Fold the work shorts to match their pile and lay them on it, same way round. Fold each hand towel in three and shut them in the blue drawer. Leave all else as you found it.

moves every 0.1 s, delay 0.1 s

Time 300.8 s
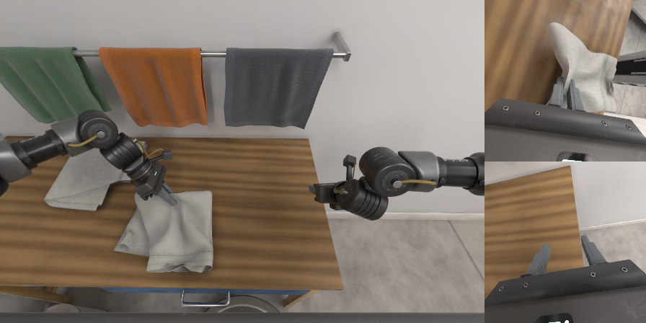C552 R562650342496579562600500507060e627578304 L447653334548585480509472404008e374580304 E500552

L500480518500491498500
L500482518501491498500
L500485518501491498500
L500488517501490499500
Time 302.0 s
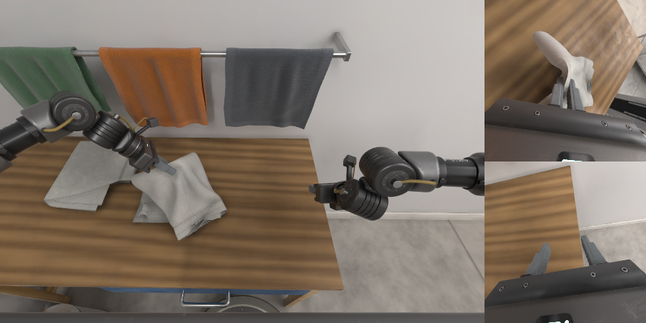C552 R562650342496579562600500507060e627578304 L445641352555583506548474416008e369578300 E500552

L494497512501488499500
L493498512501488499500
L493498512502487500500
L493498511501487500500
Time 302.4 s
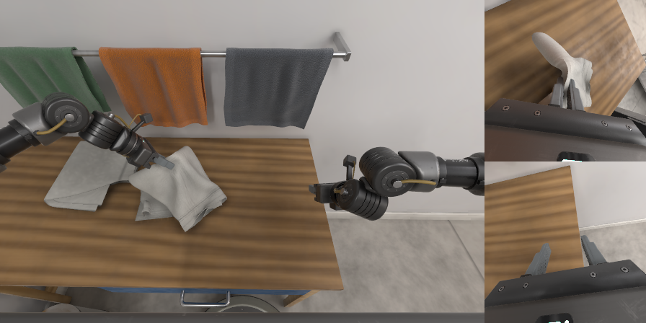C552 R562650342496579562600500507060e627578304 L443640357554583516561474425008e367579298 E500552

L493499511501487500500
L492499511501488500500
L491500510501488501500
L489500510501488501500
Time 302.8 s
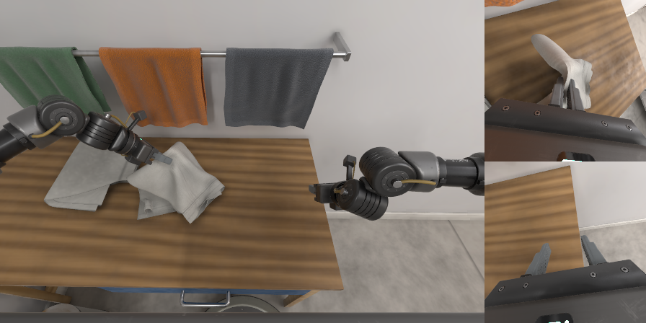C552 R562650342496579562600500507060e627578304 L440640362551582526572476436008e366580297 E500552

L488501509501487501500
L487501509500487501500
L487500509500488501500
L486500510501488501500
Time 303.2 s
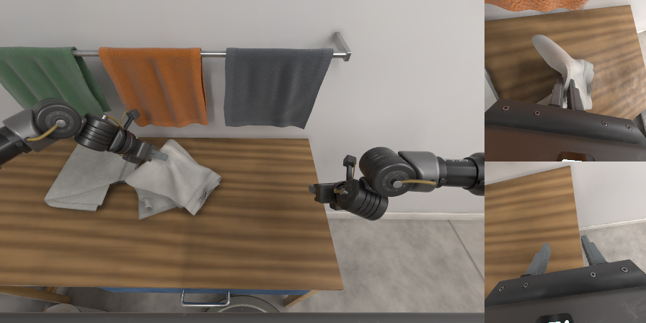C552 R562650342496579562600500507060e627578304 L435640365544583534583477449008e365580295 E500552

L484500509501487501500
L483501508501487501500
L483501507500488500500
L483501507500488500500
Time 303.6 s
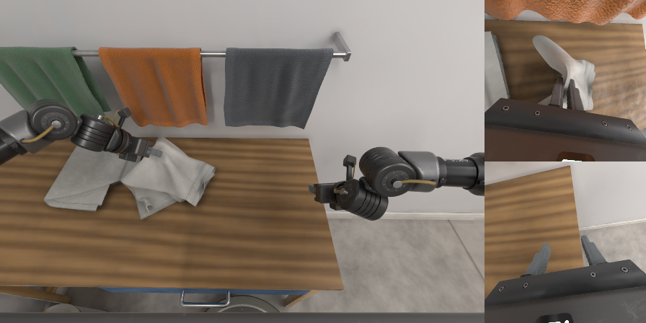C552 R562650342496579562600500507060e627578304 L429641369537583542590478463008e364580293 E500552

L482500507500488501500
L482500507500489501500
L481500506500491501500
L479501505500492500500
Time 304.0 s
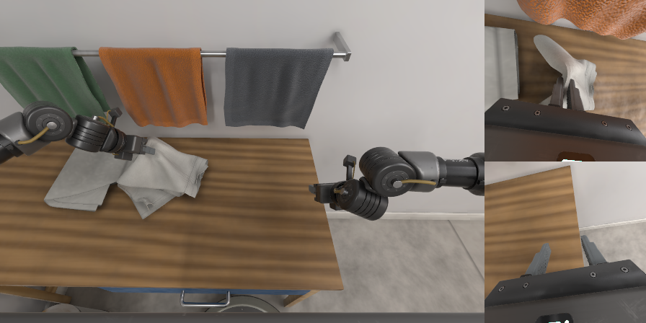C552 R562650342496579562600500507060e627578304 L422641372530583546595479477008e362580291 E500552

L478501505499493500500
L477501504499493500500
L475500504499492501500
L474501504499492501500
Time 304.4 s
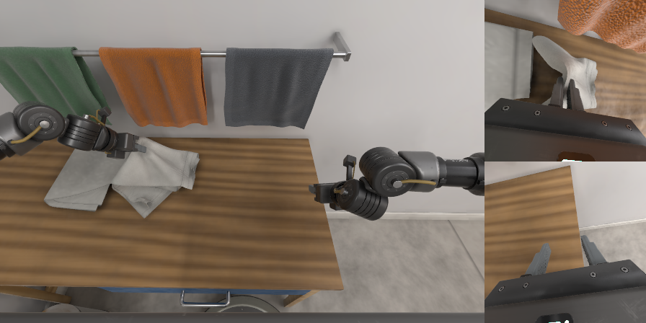C552 R562650342496579562600500507060e627578304 L413642374525584548597478486008e361579289 E500552

L473501504499492500500
L473501503499493500500
L477500502499494500500
L482499501500495500500
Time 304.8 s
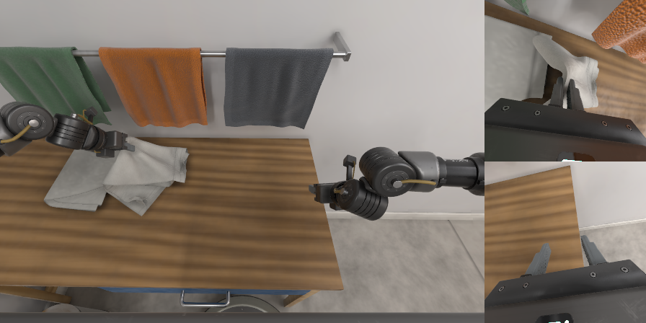C552 R562650342496579562600500507060e627578304 L402642375520585549598479496008e359578287 E500552

hold
L497500500
hold
hold
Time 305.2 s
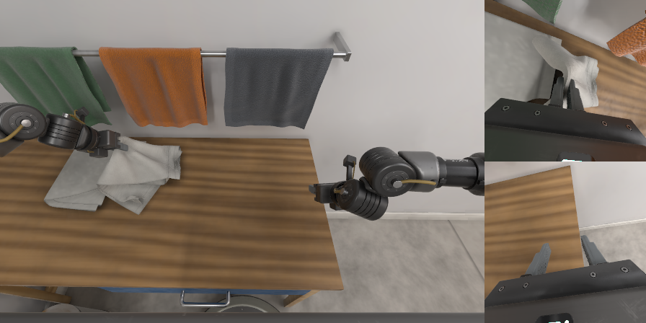C552 R562650342496579562600500507060e627578304 L399642376519585550598479499008e358578286 E500552

hold
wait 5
L496499500
L491500500499500500500
L484501501
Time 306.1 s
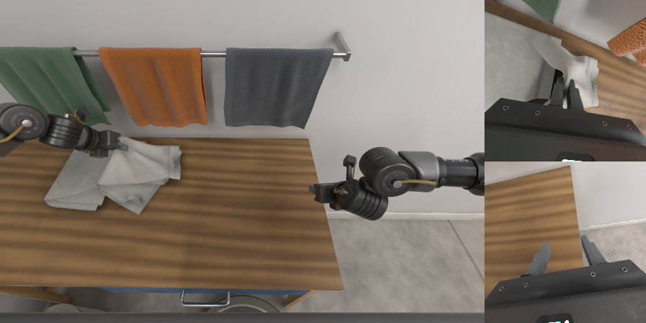C552 R562650342496579562600500507060e627578304 L398642376519585550598479499008e358578286 E500552

L480502502
L478503502499499501500
L478503501
L479504501
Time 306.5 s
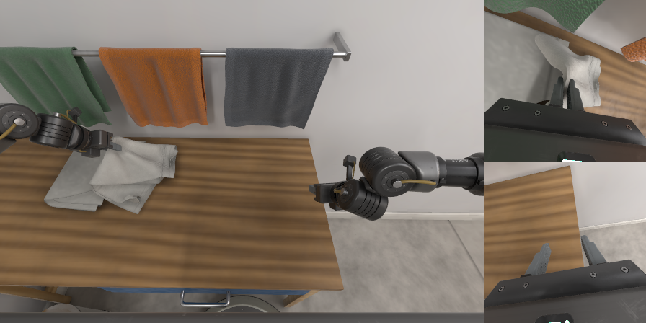C552 R562650342496579562600500507060e627578304 L390644376519585548598479499008e357577285 E500552

L479505501499500500500
L480505501
L479505501
L480505500499499501500
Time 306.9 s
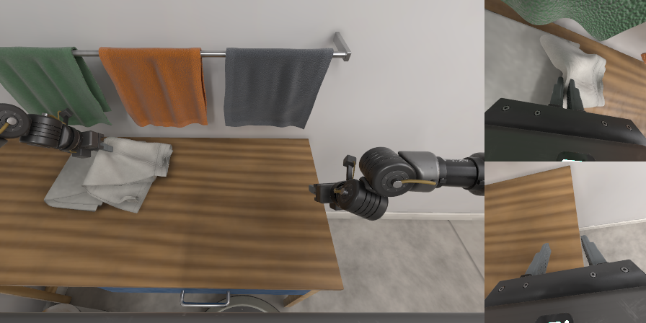C552 R562650342496579562600500507060e627578304 L382646377519586547598479499008e356577284 E500552

L480506500
L481506500499500501500e500496502
L480508500
L480508500499500500500
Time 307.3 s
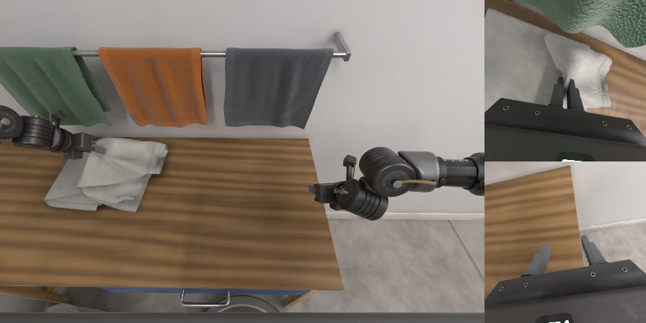C552 R562650342496579562600500507060e627578303 L374648377519587546598479499008e356576285 E500552

L481510500
L481509500499499500500
L481510500499499501500
L481510499499500501500
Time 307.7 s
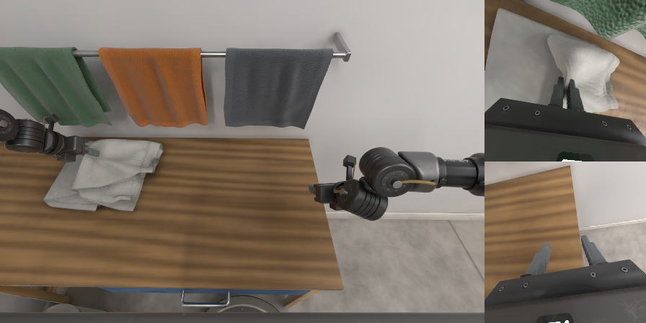C552 R562650342496579562600500507060e627578303 L367653377519587545598479500008e358577286 E500552

L481511499499500501500
L482511499
L482511500499500500500
L482511499
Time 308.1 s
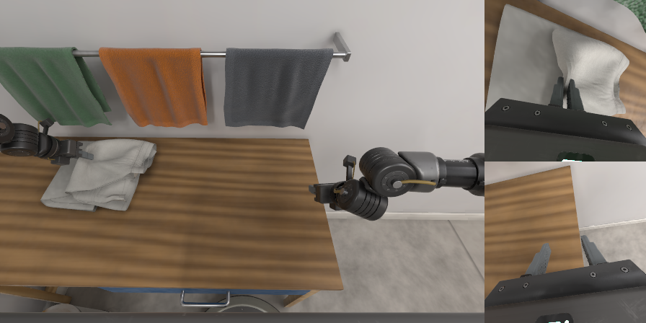C552 R562650342496579562600500507060e627578303 L360657377519588544598479499008e360578289 E500552

L482512499499499501500
L482513499498499501500
L482512499
L486510500
